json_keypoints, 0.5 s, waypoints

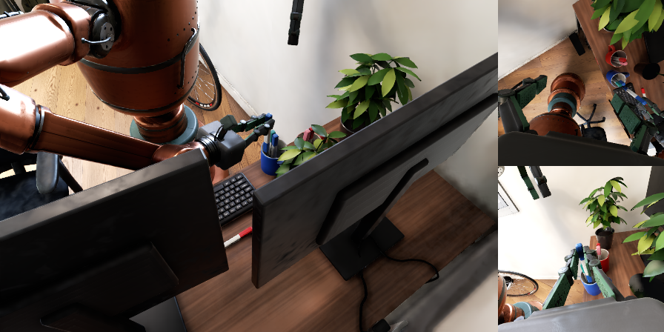R 481 -292 249, 49 81 -31, 86 -51 0, 14. L 515 -36 353, 1 -1 -100, 3 -100 1, 138. Camera 556 -810 822, -12 55 -82, 98 21 0
{"right": {"points": [422.4, -390.1, 286.3, 466.5, -283.6, 249.0, 495.7, -301.1, 249.0]}, "left": {"points": [514.7, -34.6, 472.9, 518.0, -114.5, 353.5, 512.6, 43.4, 352.2]}}

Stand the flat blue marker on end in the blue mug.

{"right": {"points": [429.6, -378.6, 269.9, 479.1, -275.3, 232.8, 496.5, -285.5, 233.0]}, "left": {"points": [514.8, -34.7, 472.7, 518.1, -114.6, 353.3, 512.7, 43.3, 352.1]}}
